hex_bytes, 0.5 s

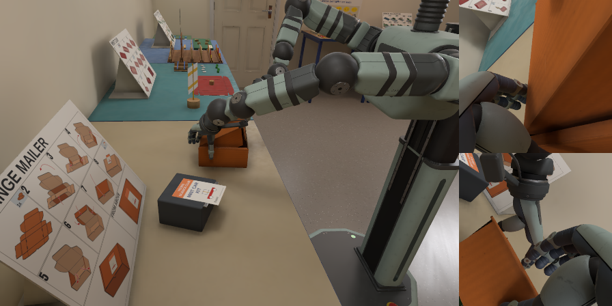R 38 384 883, -31 94 -15, -84 -35 -42, 53, tips 14 3 104, 18 68 106, 3 68 106, -10 68 102. L -62 462 827, -6 100 7, 52 9 -85, 81, tips 13 11 103, 16 -89 104, 3 -89 105, -11 -90 102. Base. Camera 1318, 2 50 87, 100 -4 0

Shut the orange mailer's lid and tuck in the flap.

81E7009978EC7FA8188B07FF80A8097FF81080180081380180080B8018037FC80080080080001280080080080D7FE7FA800800800800800800800800800
